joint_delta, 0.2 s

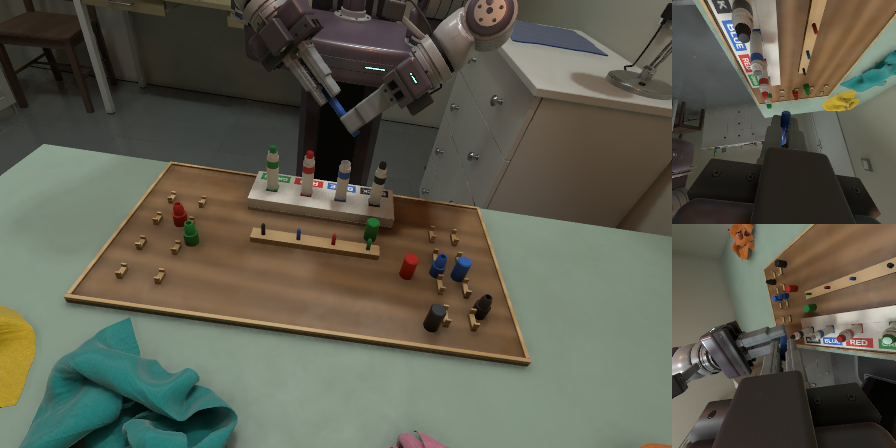R joints -6 16 12 132 97 44 -77, 388 -1 241, 25 72 -65, 0 -67 -74, 11. L joints 2 1 51 99 70 49 19, 400 45 208, 13 -70 -70, 96 -9 26, 11. Torso joints 711. Base. Camera 941 51 465, -75 -1 -66, -12 99 12

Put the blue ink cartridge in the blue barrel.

R501501500500499501500489 L500502498498498501502523 B500500500
